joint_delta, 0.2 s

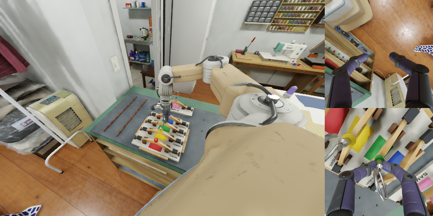R joints 84 59 -97 97 -78 -6 161, 366 -420 117, 2 -2 -100, 83 -56 3, 5, tips 0 -10 144, 0 12 145. L joints 111 33 -110 109 -77 14 51, 374 249 228, -1 0 -100, 39 92 0, 41, tips 0 29 146, 0 -29 146. Torso joints 636. Base. Head -48 43. Camera 71 -63 651, 49 -55 -68, -75 -67 0

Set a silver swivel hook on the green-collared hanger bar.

R500498501498499501504495t500516492i500475487 Li500499500
